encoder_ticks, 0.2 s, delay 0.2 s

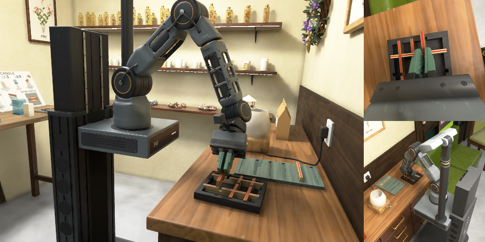R joints 8 39 117 106 -49 149, 447 -188 893, -2 -72 -69, -100 4 -2, 7. Torso joints 531. Base. Camera 558 -862 1156, -32 93 -20, 94 34 3
2134,2492,3380,3259,1495,3740,7,531,0,0,2048

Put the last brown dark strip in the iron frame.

2134,2513,3369,3261,1485,3753,0,531,0,0,2048
